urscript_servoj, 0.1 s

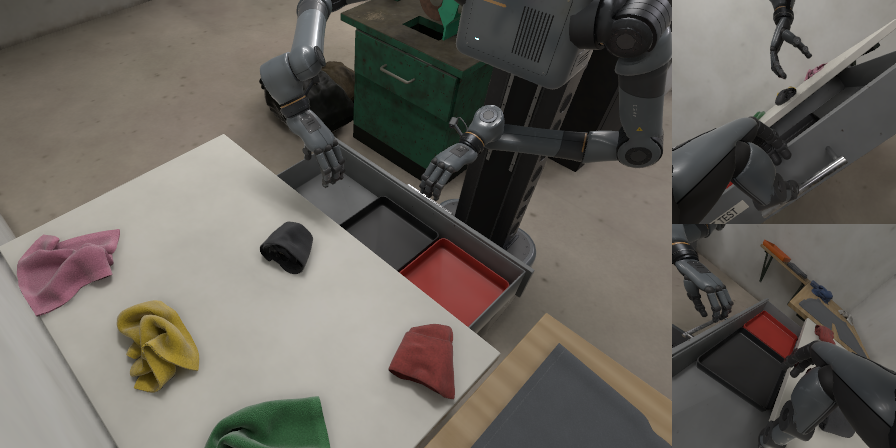R joints 48 64 -49 100 105 -65 -51, 557 -177 215, -1 0 -100, 7 100 0, 83, tips 17 -3 124, 28 97 125, 6 96 125, -17 97 121. L joints -13 27 -72 111 -69 -66 89, 323 -13 85, 45 -3 -89, -89 4 -45, 31, tips 17 -24 123, 26 -70 125, 6 -73 125, -15 -70 121. Torso joints 637. Base. Camera 1151 434 953, -49 -46 -74, -69 73 0
servoj([0.8409, 1.1201, -0.8617, 1.7446, 1.8347, -1.1282, -0.8867]) # right
rq_move(34) # right
set_thumb([0.017, -0.003, 0.124]) # right
set_index([0.028, 0.097, 0.125]) # right
set_middle([0.006, 0.096, 0.125]) # right
set_ring([-0.017, 0.097, 0.121]) # right
servoj([-0.2196, 0.4756, -1.2615, 1.9311, -1.1992, -1.1585, 1.5586]) # left
rq_move(172) # left
set_thumb([0.017, -0.024, 0.123]) # left
set_index([0.026, -0.070, 0.125]) # left
set_middle([0.006, -0.073, 0.125]) # left
set_ring([-0.015, -0.070, 0.121]) # left
set_torso([0.637])
set_base([0.000, 0.000, 0.0000])

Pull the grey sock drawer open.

servoj([-0.2342, 0.4771, -1.2590, 1.9936, -1.1787, -1.1753, 1.4960]) # left
rq_move(169) # left
set_thumb([0.017, -0.023, 0.123]) # left
set_middle([0.006, -0.072, 0.125]) # left
set_ring([-0.015, -0.071, 0.121]) # left
